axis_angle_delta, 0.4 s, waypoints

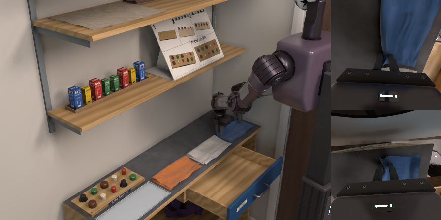R 582 -213 835, 1 -8 -100, -98 -20 0, 18. L 544 -22 835, 1 -7 -100, -98 -19 0, 18. Base. Camera -798 1399 1966, 71 -54 -45, -62 -79 -1

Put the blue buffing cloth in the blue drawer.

right position: -0.6 -0.1 -0.2; rotation: -0.31 -0.95 -0.07 0.3; gripper: 1.0
left position: -0.6 -0.1 -0.2; rotation: 0.65 -0.55 0.53 0.3; gripper: 1.0
base: 0.0 0.0 0.0
